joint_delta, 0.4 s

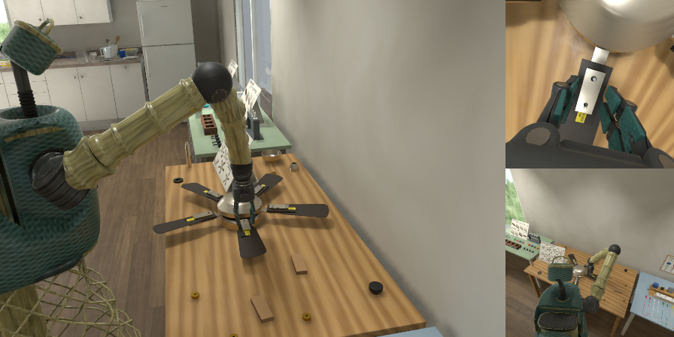R joints 126 23 23 110 -62 -37 -14, 697 -196 866, 0 0 -100, 91 -41 0, 45. Torso joints 663. Base. Camera -87 -1488 1708, 50 78 -39, 83 -55 -4

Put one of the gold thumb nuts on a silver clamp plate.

R560566439526515492547500 B500500500
